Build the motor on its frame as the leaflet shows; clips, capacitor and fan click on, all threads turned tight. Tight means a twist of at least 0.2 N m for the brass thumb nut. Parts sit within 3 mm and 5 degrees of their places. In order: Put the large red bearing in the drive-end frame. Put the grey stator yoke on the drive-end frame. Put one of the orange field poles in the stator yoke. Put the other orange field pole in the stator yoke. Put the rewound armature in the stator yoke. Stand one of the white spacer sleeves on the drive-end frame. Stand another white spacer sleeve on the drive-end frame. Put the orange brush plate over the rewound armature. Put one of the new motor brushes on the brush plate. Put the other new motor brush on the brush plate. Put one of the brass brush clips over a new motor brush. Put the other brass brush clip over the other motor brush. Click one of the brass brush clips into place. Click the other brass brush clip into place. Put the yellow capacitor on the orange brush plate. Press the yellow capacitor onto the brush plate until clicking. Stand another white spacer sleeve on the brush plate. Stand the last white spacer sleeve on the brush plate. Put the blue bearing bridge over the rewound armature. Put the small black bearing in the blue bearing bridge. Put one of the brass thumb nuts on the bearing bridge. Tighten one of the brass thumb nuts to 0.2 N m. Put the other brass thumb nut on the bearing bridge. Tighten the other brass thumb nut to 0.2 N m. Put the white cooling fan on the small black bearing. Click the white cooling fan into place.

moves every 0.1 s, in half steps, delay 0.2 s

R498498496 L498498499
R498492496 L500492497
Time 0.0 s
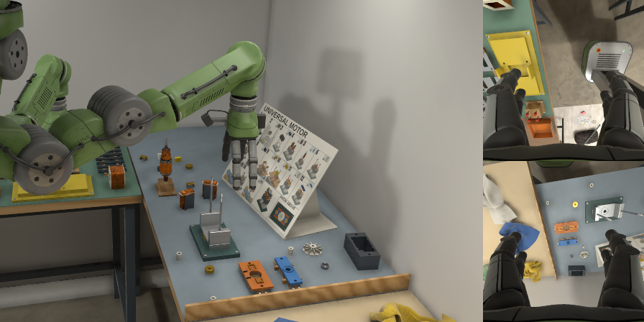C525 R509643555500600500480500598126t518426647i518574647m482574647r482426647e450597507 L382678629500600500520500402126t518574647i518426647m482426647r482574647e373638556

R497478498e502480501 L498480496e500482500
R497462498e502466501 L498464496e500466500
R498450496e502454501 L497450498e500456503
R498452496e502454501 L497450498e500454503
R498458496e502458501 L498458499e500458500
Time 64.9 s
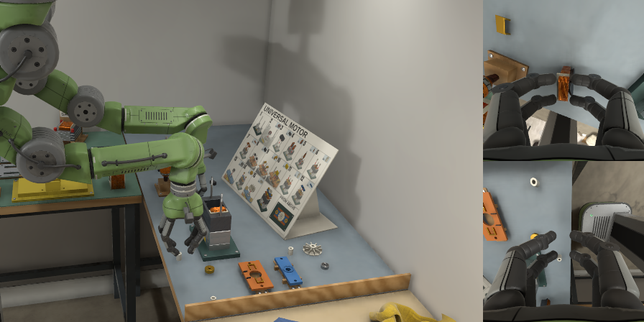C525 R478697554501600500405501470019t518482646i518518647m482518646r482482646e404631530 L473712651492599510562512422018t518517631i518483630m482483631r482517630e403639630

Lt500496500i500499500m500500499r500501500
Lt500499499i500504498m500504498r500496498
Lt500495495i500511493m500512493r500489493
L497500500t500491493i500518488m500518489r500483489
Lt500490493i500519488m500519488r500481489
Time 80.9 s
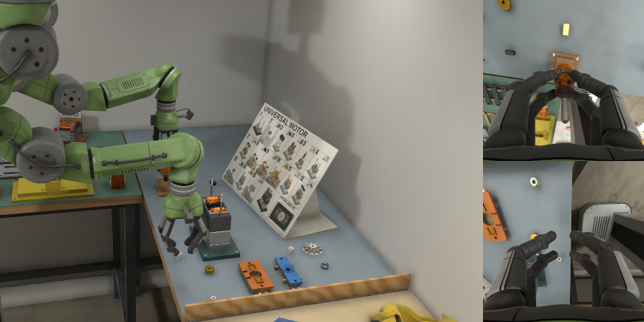C525 R477697554501600500405501470019t518482646i518518647m482518646r482482646e404631530 L452691677500600500544500410015t519515647i518484646m482484647r482515647e388632634

Lt500495500i500505500m500505500r500495500
Lt500499500i500502500m500505500r500499500
Lt500495498i500507497m500507497r500493497
Lt500490495i500514493m500514493r500486493
Lt500485493i500519491m500518490r500480490
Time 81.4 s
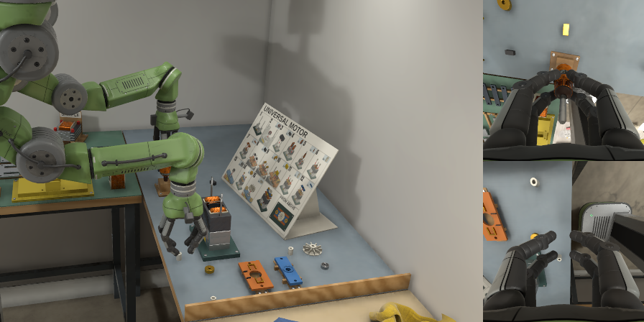C525 R477697554501600500405501470019t518482646i518518647m482518646r482482646e404631530 L452691677500600500543500410007t519512647i518489647m482489647r482512647e388632634

L498498499i500518491m500518491
Li500517492
Lr500483492
hold
hold
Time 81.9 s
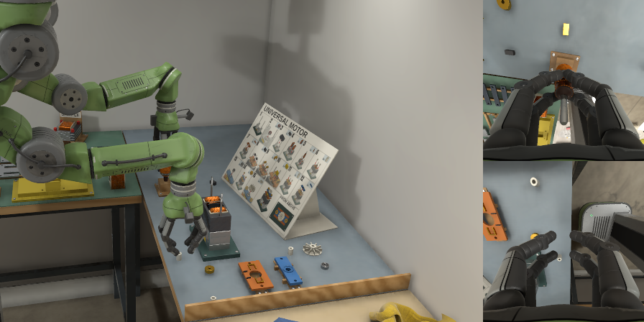C525 R478697554501600500405501470019t518482646i518518647m482518646r482482646e404631530 L452692677500600500544500410000t520506645i518492645m482494644r482508645e388632634

hold
hold
L500496497
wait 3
L498476499
L498454499
L498430499
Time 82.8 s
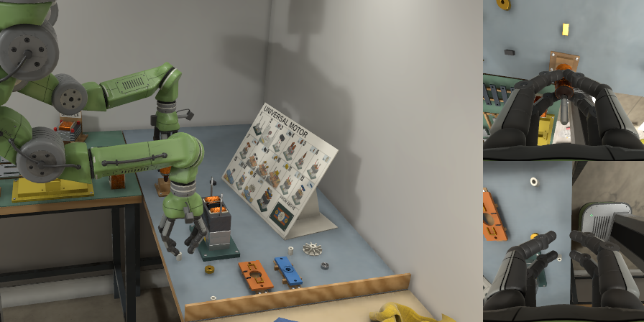C525 R478697554501600500405500470019t518482646i518518647m482518646r482482646e404631530 L452690676500600500543500410000t520506645i518492645m482494644r482508645e388632634

L499416492
L500412470
L502422444500502500500
L503446418499504502500
L507468403499506502500
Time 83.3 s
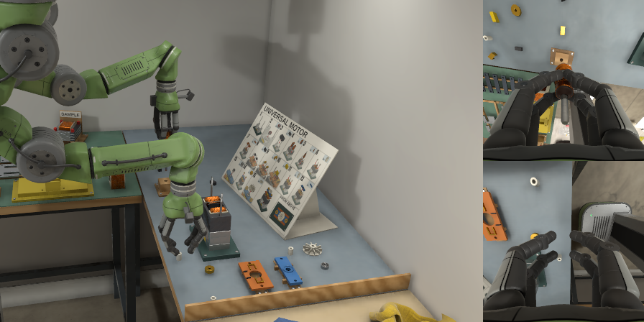C525 R478697554501600500405500470019t518482646i518518647m482518646r482482646e404631530 L453671671501600501543500410000t520506645i518492645m482494644r482508645e387624632

L512484397
L519490397498504499500
L530490403498506499500
L540486408
L551480414499504502500
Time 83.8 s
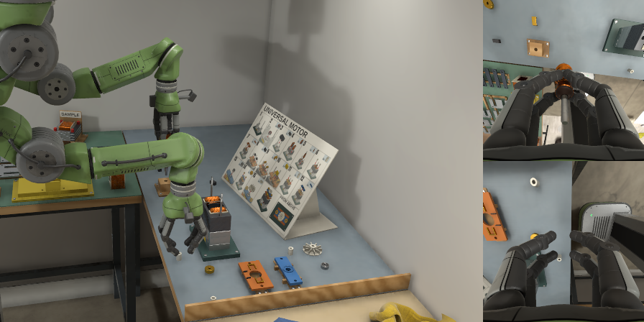C525 R477697554501600500405501470019t518482646i518518647m482518646r482482646e404631530 L459666643500600501538500408000t520506645i518492645m482494644r482508645e385623627

L559478420500506500500
L565476421498506499500
L567474425498504499500
L568474428498504499500
L569474429500506497500
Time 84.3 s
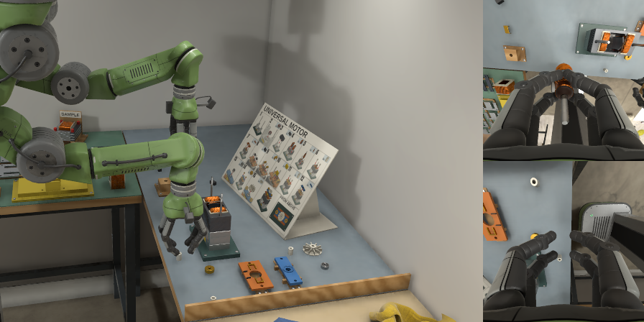C525 R478697554501600500405501470019t518482646i518518647m482518646r482482646e404631530 L474662624499600501535501406000t520506645i518492645m482494644r482508645e399620624

L569476429500506497500
L568478431498504499500
L562486436498504499500
L551496448
L530512470498502496500
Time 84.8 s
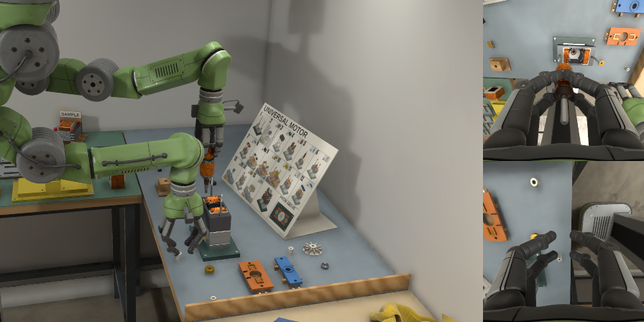C525 R478697554501600500405501470019t518482646i518518647m482518646r482482646e404630530 L493658605499600501531501405000t520506645i518492645m482494644r482508645e418614617

L510520490
L499514502
hold
hold
hold
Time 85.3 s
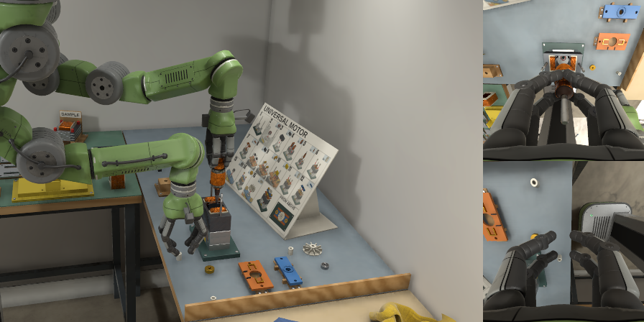C525 R477697554501600500405501470019t518482646i518518647m482518646r482482646e404630530 L496661602500600500530500405000t520506645i518492645m482494644r482508645e422616615

hold
hold
L496496502
hold
L496496502
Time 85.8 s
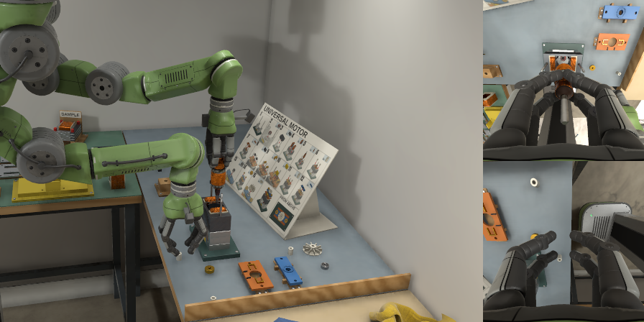C525 R478697554501600500405500470019t518482646i518518647m482518646r482482646e404630530 L496661602500600500530500405000t520506645i518492645m482494644r482508645e421616615

Le508506499
hold
hold
L498510503
L496522505499500502500
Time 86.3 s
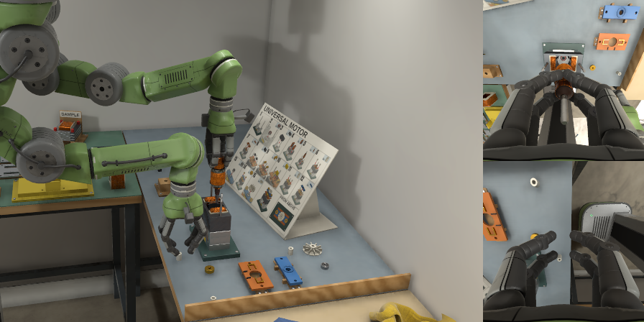C525 R478697554501600500405500470019t518482646i518518647m482518646r482482646e404630530 L496661602500600500530500405000t520506645i518492645m482494644r482508645e422617615

L495528504
L497526500
L497528500
L497528500
L497528500
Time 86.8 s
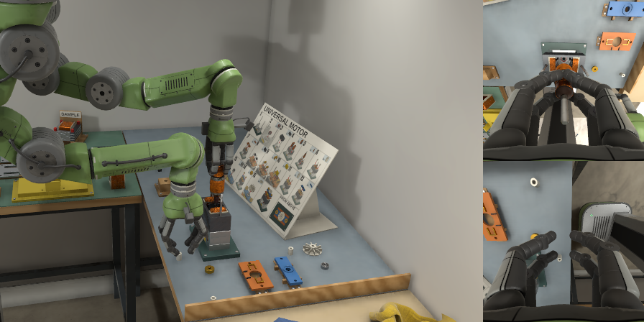C525 R478697554501600500405501470019t518482646i518518647m482518646r482482646e404630530 L496669603499600499530500405000t520506645i518492645m482494644r482508645e421621616

L497528500
L497528500
L497526500
L497526500
L497526500
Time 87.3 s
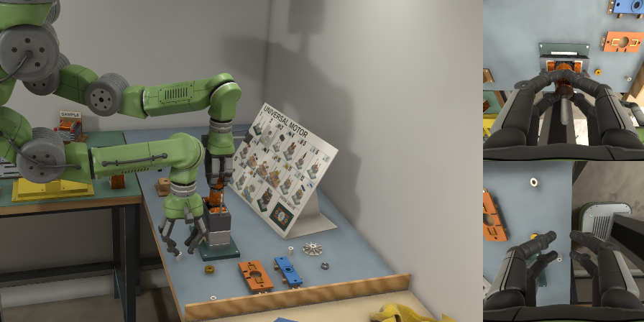C525 R478697554501600500405501470019t518482646i518518647m482518646r482482646e404630530 L496677603499600499530499405000t520506645i518492645m482494644r482508645e421625616

L497522500
L497516500
L496512502
L497510500
L497506500
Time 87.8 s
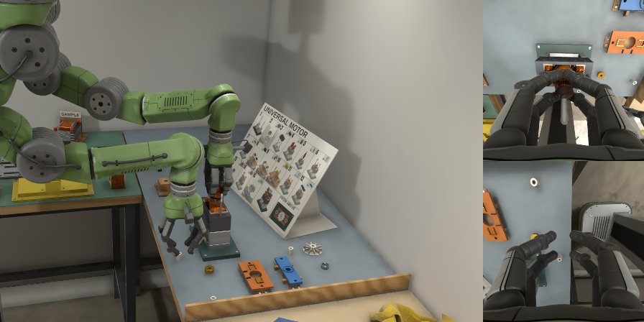C525 R478697554501600500405501470019t518482646i518518647m482518646r482482646e404630530 L496684603499600499530499405000t520506645i518492645m482494644r482508645e420627616

hold
hold
hold
L497506500
L497516500
L497518500
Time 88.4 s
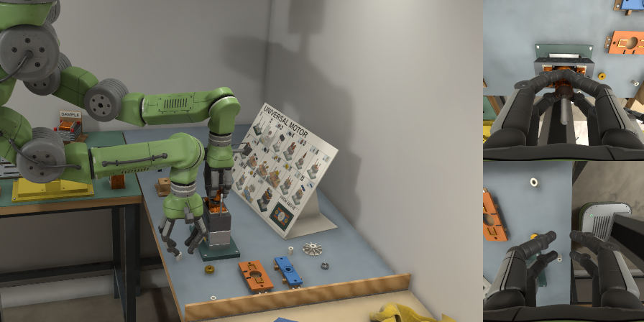C525 R478697554501600500405501470019t518482646i518518647m482518646r482482646e404630530 L496686603500600499530499405000t520506645i518492645m482494644r482508645e420628616

L497512500
L497510500
L497510500m500514493
Lt499494497i500511495m500509496r500488495
Lt499502500i500502499m500499500r500498499
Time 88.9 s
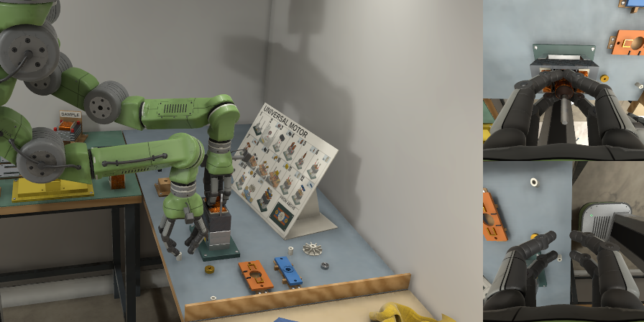C525 R478697554501600500405501470019t518482646i518518647m482518646r482482646e404630530 L496690603500600499530499405000t520506645i518492645m482495644r482508645e420630616

Lt499508501i500494501m500492502r500505501
Lt499508501i500493501m500491502r500506501
Lt498508502i500493502m500490503r500507502
Lt498507502i500494501m500491502r500507501
L496494502t499510501i500489501m500491501r500512501
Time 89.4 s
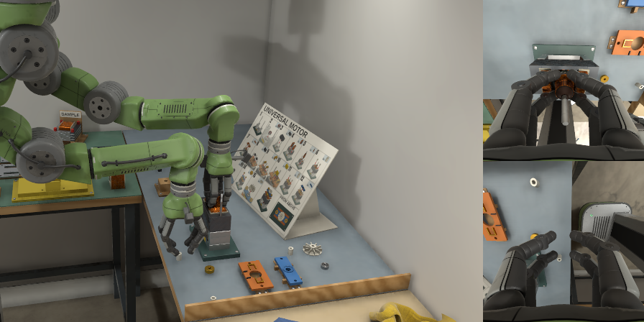C525 R478697554501600500405500470019t518482646i518518647m482518646r482482646e404631530 L496690603500600499530499405012t519514646i518486646m482486646r482513646e420630616

L496488502t500508500i500487500m500488500r500510500
L496488502t500508500i500487500m500488500r500509500
L499492502t500505500i500490500m500493500r500503500
Lt500502500i500497500m500498500r500499500
Lt500498500i500503500m500502500
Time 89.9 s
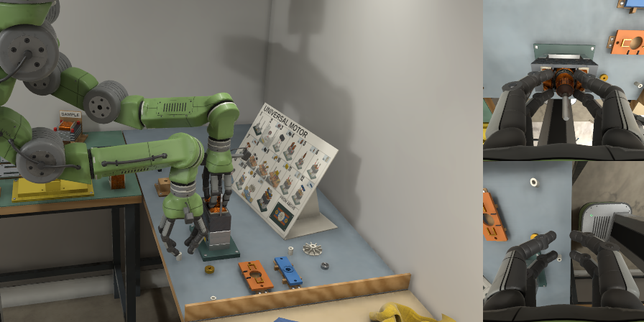C525 R478697554501600500405501470019t518482646i518518647m482518646r482482646e404631530 L496689603500600499530499405036t518525647i518473646m482474647r482525647e420629616

Li500505500m500503500
Lm500503500
R498500503500504500500 L497494500
R499504512500518500500 L497476500i500501500
R498512523500534500500 L497454500
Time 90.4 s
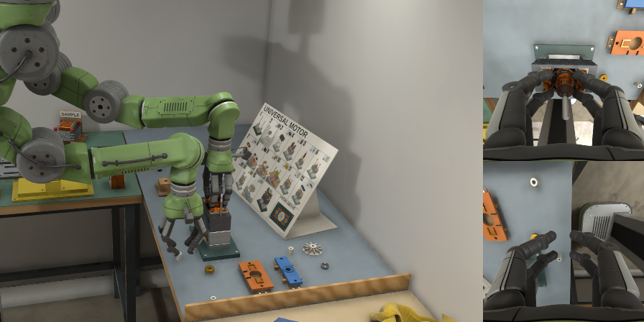C525 R478697554501600500404500471019t518482646i518518647m482518646r482482646e404631530 L496688603500600499530499405031t518523647i518476646m482477646r482523647e420629616

R498518536500554500500 L497430500
R498524546500570500500 L496412502t500497500i500502500m500502500r500497500
R498528553500580500500 L493400510t500495500i500504500m500505500r500495500
R497532558501586498500 L485406524t500495500i500504500r500495500
R499532559501588498500 L471446553502498501500i500504500m500504500
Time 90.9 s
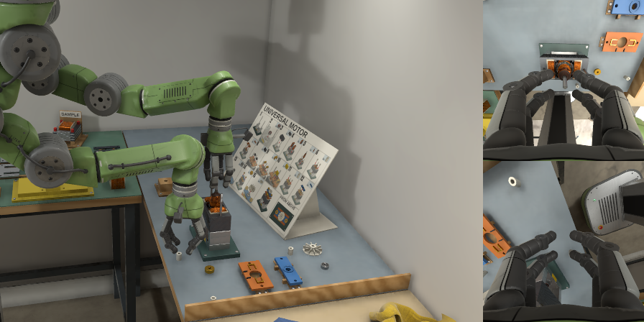C525 R478703564500600499402500522019t518482646i518518647m482518646r482482646e408635532 L495669603500600499530499405026t518520647i518478646m482479646r482521647e420622616

R498530556503588500500 L456494580502496501500t500496499i500505499m500505499r500494499
R498526553503580500500 L448528591500496503500t500499500i500501500m500501500r500499500
R497524545500568500500 L448544591500496503500i500501500
R498518533500550500500 L450550588502496501500t500501500
R499512522501534498500 L451552586502496501500t500501500
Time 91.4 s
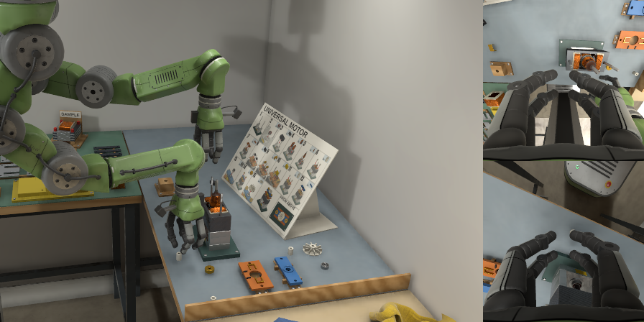C525 R478711578500600500442500582019t518482646i518518647m482518646r482482646e413641537 L485668622500600499533499405018t518516646i518482646m482483646r482517647e410623623

R498504509503518500500 L450552585502496501500
R499500502 L451552583500494500500
R498498499500502500500 L451552583
L453550584503496500500
L453552584503496500500
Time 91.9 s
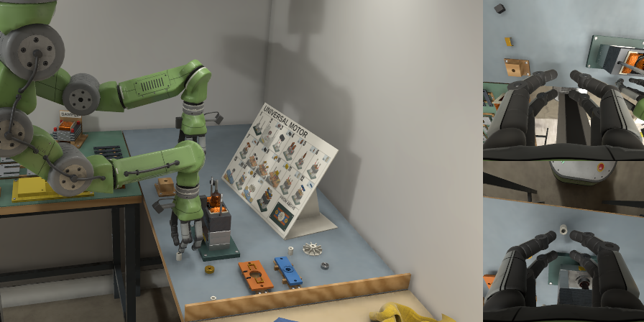C525 R478712581500600500457500590019t518482646i518518647m482518646r482482646e414642538 L473682645500600499536499407019t518517646i518483646m482483646r482517647e398631629

L454550583502496501500
L456546577502496501500
L461538566
L472528549501498498500
L479520532
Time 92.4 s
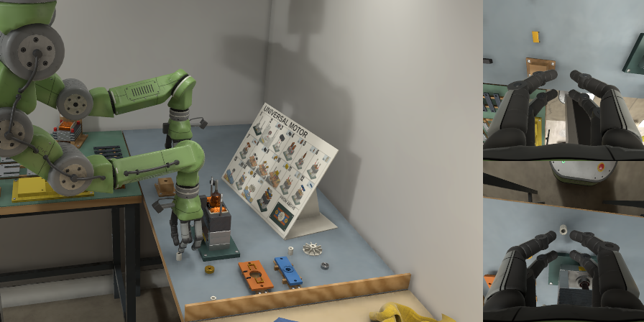C525 R478712581500600500457500590019t518482646i518518647m482518646r482482646e414642538 L462694666500600499540500408019t518517646i518483646m482483646r482517647e392636633

L489508514
L495502504
hold
hold
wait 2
L500498497
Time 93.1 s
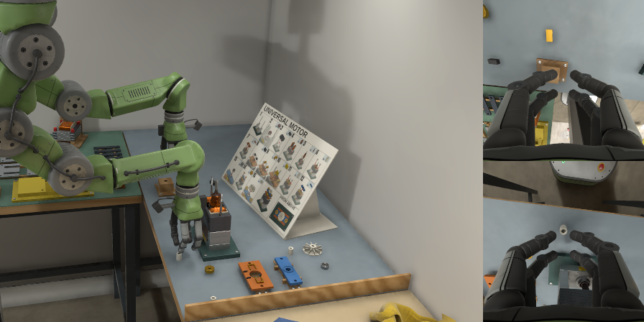C525 R478712581500600500457500590019t518482646i518518647m482518646r482482646e414642538 L459697670500600500540500408019t518517646i518483646m482483646r482517647e391637634

hold
hold
hold
R500512500
R500524500
R498528499
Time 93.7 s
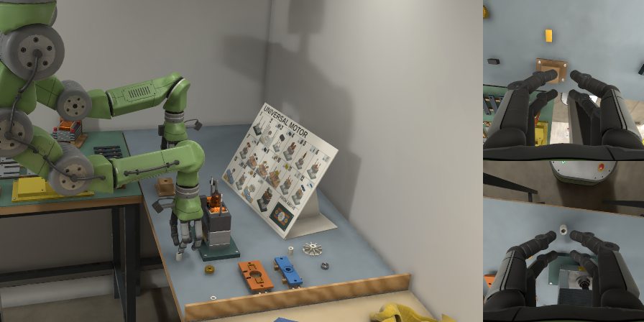C525 R478714581500600500457500590019t518482646i518518647m482518646r482482646e414642538 L459697670500600500540500408019t518517646i518483646m482483646r482517647e391637634

R498522499
R498516499
R498512499
hold
hold
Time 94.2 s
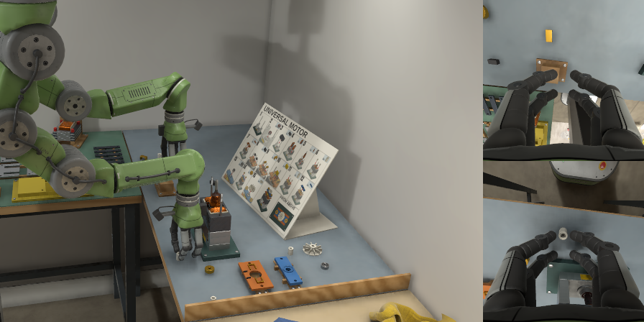C525 R478719581500600500457500590019t518482646i518518647m482518646r482482646e415643538 L459697670500600500540500408019t518517646i518483646m482483646r482517647e391637634

hold
Rt500504500i500495500m500495500r500505500
hold
Rt500504500i500495500m500495500
Rt500504500i500495500m500495500r500505500
Rt500499500i500499500m500495500r500505500
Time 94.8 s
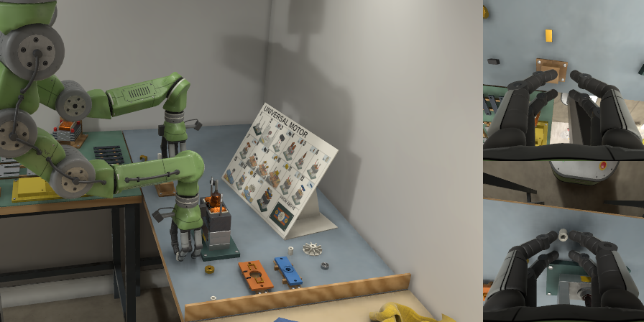C525 R478719581500600500457500590012t518485646i518514647m482513647r482486646e415643538 L459697670500600500540500408019t518517646i518483646m482483646r482517647e391637634

Rt500499500m500495500r500505500
Ri500500499m500495500r500505500
Rm500495500r500505500
Rt500502499i500496499m500498499r500502499
Rt500507498i500489497m500492496r500508496
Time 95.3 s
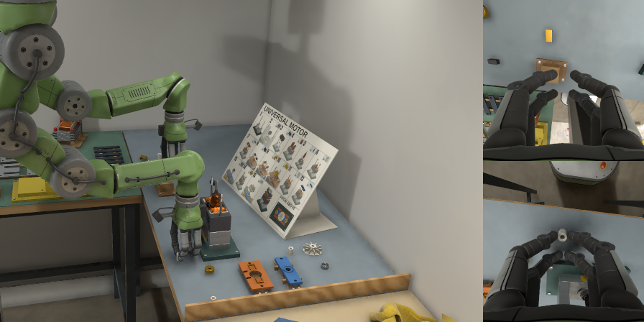C525 R478719581500600500457500590013t519485647i518513647m482507647r482492647e415643538 L459697670500600500540500408019t518517646i518483646m482483646r482517647e391637634

Rt500511496i500484494m500486493r500514493
Rt500511496
Ri500485494
Ri500485493m500487493
hold
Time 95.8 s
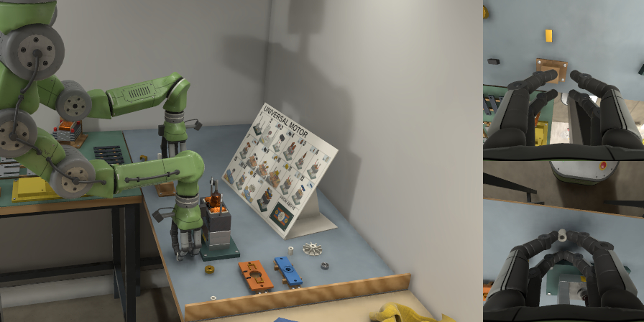C525 R478719581500600500457500590008t518487646i518511646m482505646r482494646e415643538 L459697670500600500540500408019t518517646i518483646m482483646r482517647e391637634

hold
R498478499t500509497i500488495m500489495r500511495e500490500
R498454499t500505498i500493497m500494497r500506497e497482498 Le502506501
R500430500m500494498e497476498 Le502510501
R497414500t500506498i500492497m500493497r500507497
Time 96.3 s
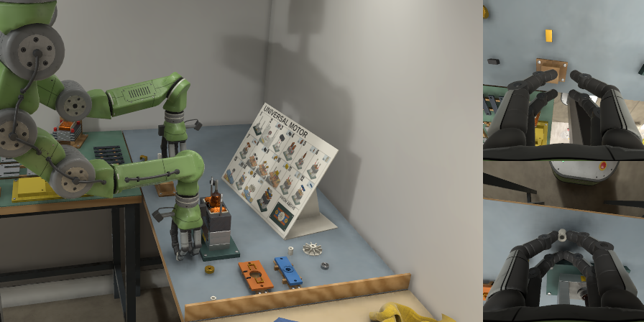C525 R478716581500600500457500590008t518486647i518511646m482505646r482494646e414642538 L459697670500600500540500408019t518517646i518483646m482483646r482517647e391637634

R500400500t500507497i500490496m500491496r500509496
R500394500t500509496i500488495m500489495r500510495
R504392501500508500500t500510496i500486494m500488494r500512494
R510394503500520500500t500510496i500485494m500486494r500513494
R528410506499548502500t500511496i500483493m500485493r500515493
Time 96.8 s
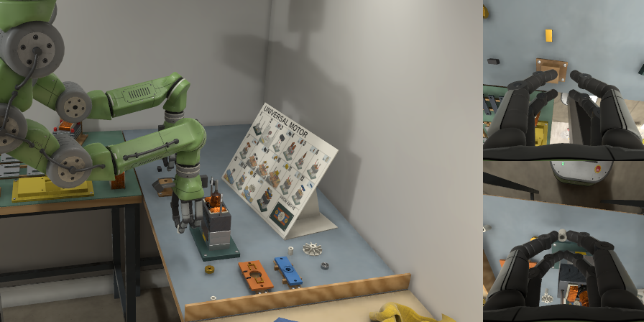C525 R478689581501600500458500591008t518487646i518511646m482505646r482494646e414634538 L459697670500600500540500408019t518517646i518483646m482483646r482517647e391638634

R543430509499576502500
R552452511499590502500t500511495m500485492
R553470512500592500500
R552478511500592500500e553492526
R550478510500592500500e549488524
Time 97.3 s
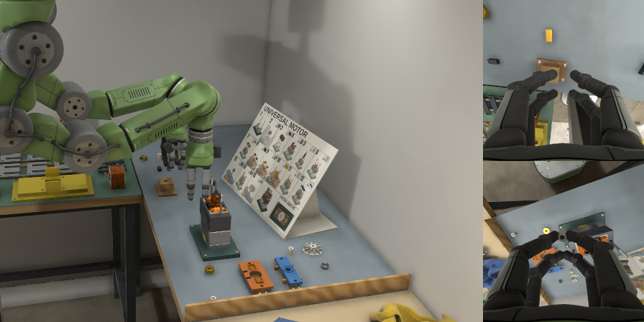C525 R488674584500600500513500599008t518487646i518511646m482505646r482494646e426629544 L459697670500600500540500408019t518517646i518483646m482483646r482517647e391638634

R546480509500584500500 L497498498
R540484507501572498500
R528488506501554498500
R518492503500536500500
R507494500498518499500t500509496i500486494m500488494r500512494
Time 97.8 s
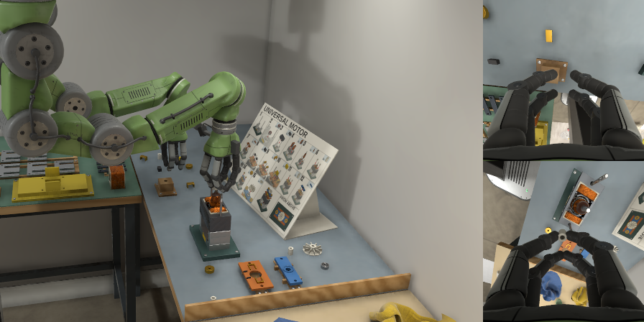C525 R501669587500600500580500561008t518487646i518511646m482505646r482494646e436627549 L459697670500600500540500408019t518517646i518483646m482483646r482517647e391638634

R501496498t500506498i500491496m500493497r500508497
R497500498501500498500t500505499i500492497m500494498r500506498
Rt500505498m500494497
R498498499
R500500500i500493497
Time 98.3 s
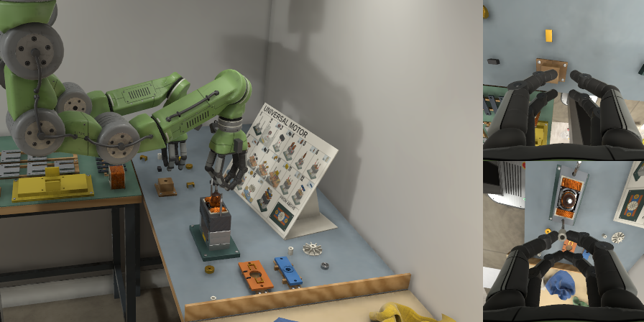C525 R502668587500600500584500554009t518486647i518511647m482506646r482493646e437627550 L459697670500600500540500408019t518517646i518483646m482483646r482517647e391638634

R500510500
R500522500
R500522500
R498518499
R498514499
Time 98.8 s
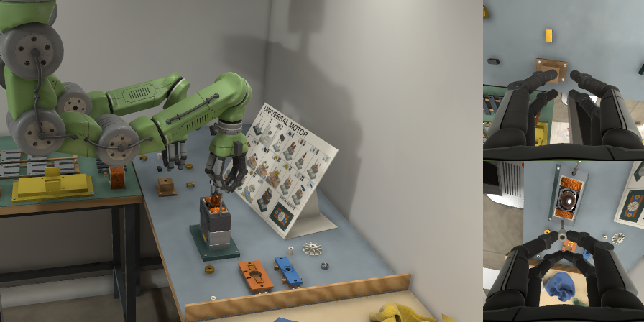C525 R502672587500600500584500554009t518486646i518511647m482506646r482493646e438629550 L459697670500600500540500408019t518517646i518483646m482483646r482517647e391638634

R498512499
R498508499
hold
hold
hold
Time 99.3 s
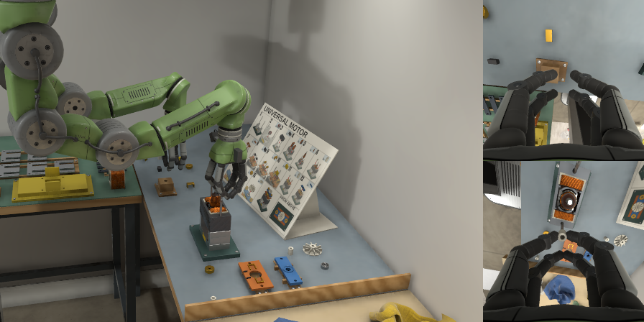C525 R502675587500600500584500554009t518486646i518511647m482506646r482493646e437631550 L459697670500600500540500408019t518517646i518483646m482483646r482517647e391638634

R498516499
R498536499
R498550499
R498552499
R498544499
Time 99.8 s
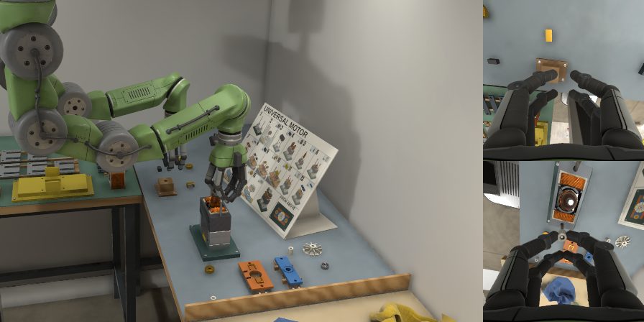C525 R503680587500600500584500554009t518486646i518511646m482506646r482493646e437634550 L459697670500600500540500408019t518517646i518483646m482483646r482517647e391638634

R498532499
R497520498
R497514498t500504499i499494498m500495498r500505498
R498508499t500501499i500498499m500498499r500502499
Rt500499500i500501500m500501500r500499500
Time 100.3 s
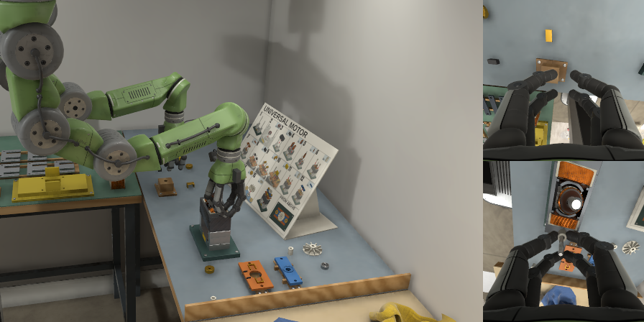C525 R502689587500600500584500554009t518486646i518511646m482506646r482493646e436637549 L459697670500600500540500408019t518517646i518483646m482483646r482517647e391638634

Rt500499500m500501500
Rt500498500i500502500m500502500r500498500
Rt500498500i500503500m500502500r500497500
Rt500495500i500505500m500507500r500493500
Rt500497500m500509500r500491500
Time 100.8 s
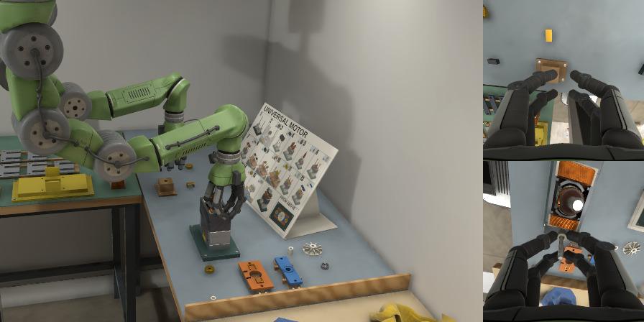C525 R503690587500600500584500554014t518483647i518513646m482508646r482491646e436637549 L459697670500600500540500408019t518517646i518483646m482483646r482517647e391638634

Rt500499500i500504500m500508500
Rt500502500
hold
hold
R498478499m500501500
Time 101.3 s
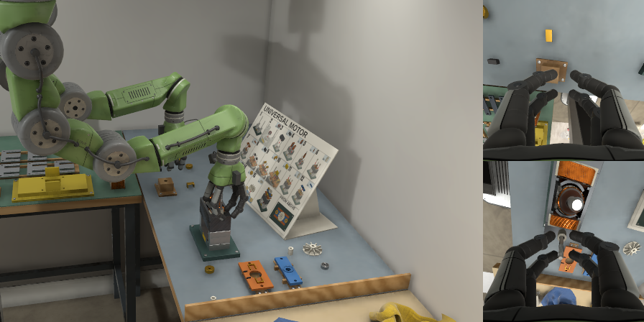C525 R503690587500600500584500554020t518481647i518518646m482517646r482483646e436637549 L459697670500600500540500408019t518517646i518483646m482483646r482517647e391638634

R498454499
R498428499
R497412498500498500500
R498402493500490500500
R497408483499478502500
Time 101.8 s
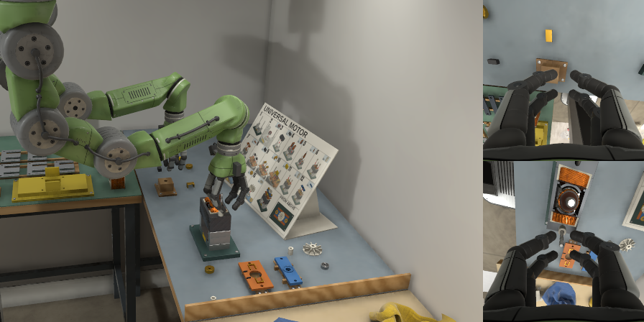C525 R503679587501600500584499554020t518482647i518518646m482518646r482482646e437632550 L459697670500600500540500408019t518517646i518483646m482483646r482517647e391638634

R497452463499450502500
R496504445499422502500e483482473 Le502502501
R493544435499408502500e475502467 Le502504501
R493560435500406500500
R493568435500406500500
